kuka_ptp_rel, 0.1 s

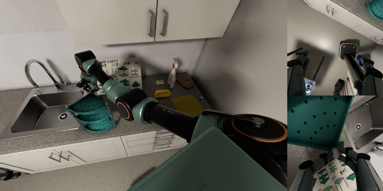R joints 62 -17 42 -2 -90 -26, 714 -27 281, 23 16 -96, 74 61 28, 10, tips 0 -13 144, 12 14 146, -12 14 146. L joints -15 128 129 -68 55 -53, 380 353 349, 0 0 -100, 0 -100 0, 126, tips 0 75 145, 12 -74 147, -12 -74 147. Torso joints 934. Base. Head -32 48. Camera 121 -40 784, 57 -36 -74, -53 -85 0

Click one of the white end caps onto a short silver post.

R: PTP_REL {A1 -0.12, A2 0.08, A3 -0.24, A4 0.03, A5 0.32, A6 -0.07}
R: GRIP(0.0)
L: PTP_REL {A1 -0.17, A2 0.27, A3 -0.14, A4 0.25, A5 -0.21, A6 -0.18}
